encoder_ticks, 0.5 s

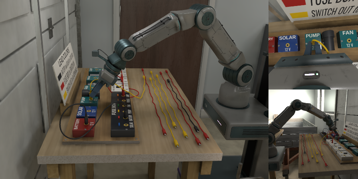R joints -22 39 -5 78 -15 31 30, 753 193 847, 58 0 -82, 1 -100 0, 11. Torso joints 330. Base. Camera 672 1223 1266, -8 -93 -36, -100 7 3
1801,2491,1995,2934,1875,2396,2384,11,330,0,0,2048

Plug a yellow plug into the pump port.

1802,2504,1996,2933,1877,2394,2384,0,329,0,0,2048
